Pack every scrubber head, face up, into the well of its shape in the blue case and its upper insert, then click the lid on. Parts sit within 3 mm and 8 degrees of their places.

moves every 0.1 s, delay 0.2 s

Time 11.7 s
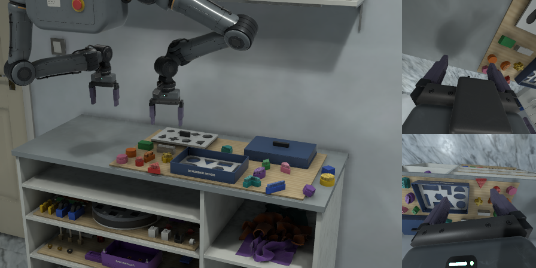C520 R468675758500600500401500514094e532582724 L395679833501600500597499475094e327628774

L448494468500496500500
L449494468499496500500
L454495471499497501500
L461496476500497501500
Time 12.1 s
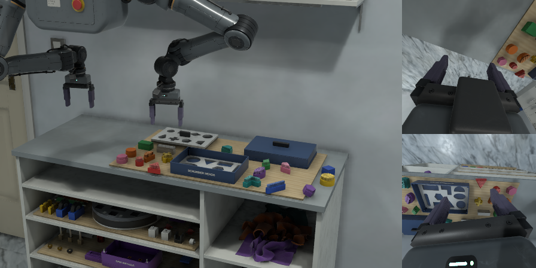C520 R467675758500600500401500514094e532582724 L368676816501600500598499482094e308615747

L472498483
L483499489500499501500
L492499496
hold
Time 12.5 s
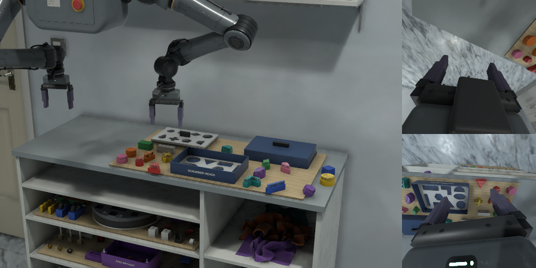C520 R468675758500600500401500514094e532582724 L353675807500600500599500485094e311605730

L500501500500499500500
hold
L500500500500500500500
L500500500
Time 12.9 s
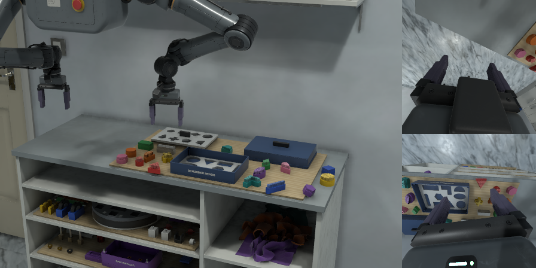C520 R468675758500600500401500514094e532582724 L352674806500600500599500486094e311604729

hold
hold
B501498500
B502491500
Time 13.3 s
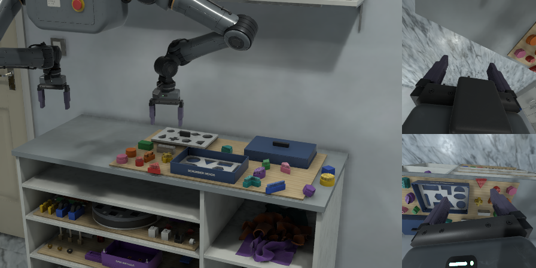C520 R468675758500600500401500514094e532582724 L352675806500600500599500486094e311604729

B504481500
B506471500
B508463500
B510455500
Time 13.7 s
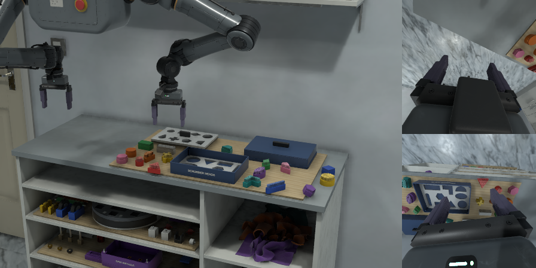C520 R471675758500600500401500514094e536582723 L356674806500600500599500486094e315604728

B512448500
B513443500
B514439499
B514437499
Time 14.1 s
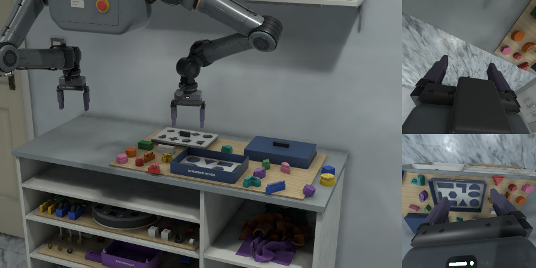C520 R494675754500600500401500514094e562582719 L379674802500600500599500486094e341604724

B514435500
B515436500
B514438500
B513441500
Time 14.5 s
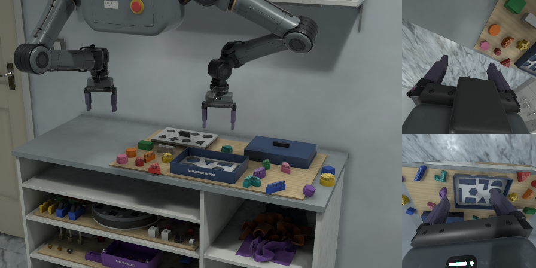C520 R523675749500600500401500515094e591582714 L408675797500600500599500486094e370604719

B512446500
B511452500
B509459500
B507467500
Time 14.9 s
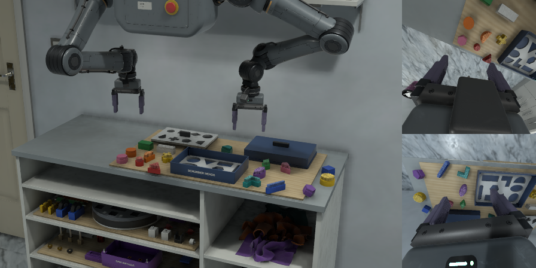C520 R547675745500600500401500515094e611582710 L431675793500600500599500486094e389604716

B506476500
B504486500
hold
hold
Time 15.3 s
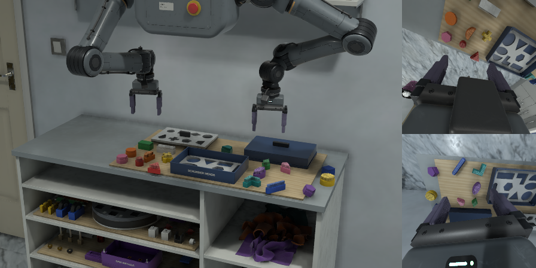C520 R562675742500600500401500515094e626582708 L447675790500600500599500486094e405604713

hold
hold
hold
hold
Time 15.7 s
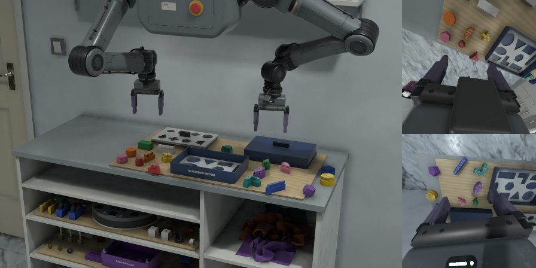C520 R563675742500600500401500515094e627582708 L447675790500600500599500486094e406604713

R497500500500495500474 L500500499500505500472
R494503499500488500500 L501500498500511500500
R488514498500478500500 L501500498500520500500
R483527498500470500500 L501500496500529500500
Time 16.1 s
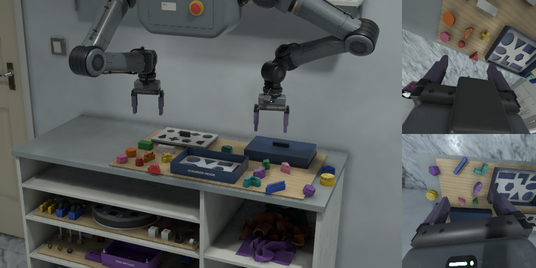C520 R562675742500600500400500509094e627584708 L448675790500600500598500480094e406604712

R477538498500466500500 L501500494500534500500
R475545497500464500500e485525512 L501500493500535500500
R477547497501463500500e485522517 L502500491500536500500
R480546498501465500500 L504500490500536500500
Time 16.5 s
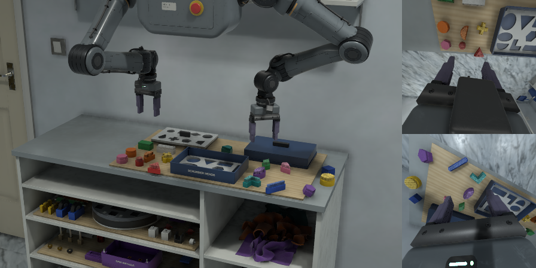C520 R554689741500600499407500463068e621594712 L448675788500600500580500439066e405602710

R485542499501471501500 L504500488500536500500
R489536499500478501500 L504499487500536500500
R495526500500488500500 L505500486500536499500
R497516501501495500500 L505500486500536499500
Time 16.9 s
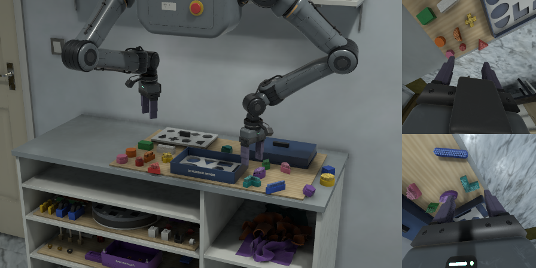C520 R546708740500600500435500424068e614602720 L449675783499600500535501406066e396598712

R500507499 L505501485500536500500
L504505487500536500500
L504517489499536500500
L505531489499536500500
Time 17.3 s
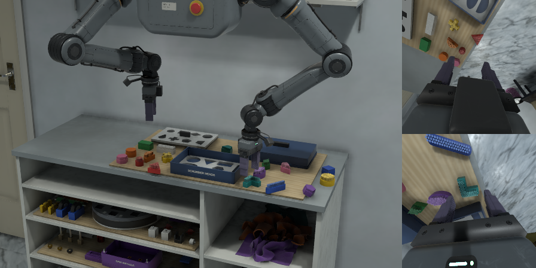C520 R545714740500600500441500419068e612604722 L451675777500600501479501402066e383595723

L504540491500536499500e480511556
L502544493500536499500e489512556
L503546492500535500500e499514548
L502546494500534500500e506515540
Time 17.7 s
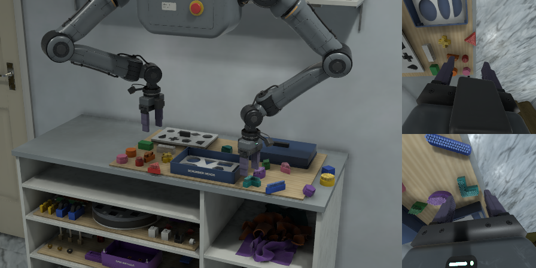C520 R545714740500600501441500419068e612604722 L453687773500600500436500424066e376598740

L501542496499529500500
R500500500 L500535498499523500500
L501524498500514499500
L500515499500507499500
